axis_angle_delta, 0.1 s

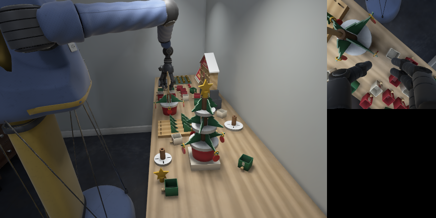R 675 341 158, -9 -8 -99, -40 92 -4, 50, tips 0 -37 176, 15 35 178, -15 35 178. Base. Camera 356 -969 611, 18 88 -43, 97 -23 -6

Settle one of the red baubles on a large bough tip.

position: 0.1 0.4 1.3; rotation: 0.07 -0.09 -0.99 14.2; gripper: 5.0; thumb: 0.0 0.0 0.0; index: 0.0 0.0 0.0; middle: 0.0 0.0 0.0
base: 0.0 0.0 0.0
